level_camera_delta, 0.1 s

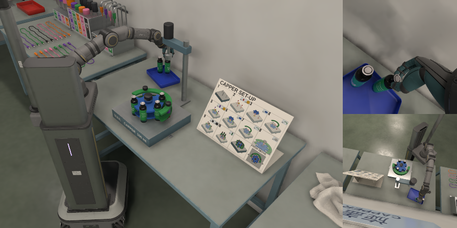R -14 940 1739, -1 100 0, 83 0 55, 18, tips 13 23 104, 21 53 105, 6 53 106. Base. Camera 1082, 1 63 77, 100 -1 0

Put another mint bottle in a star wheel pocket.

R485468468500491500485t501512497i499496499m499494497 B500500500
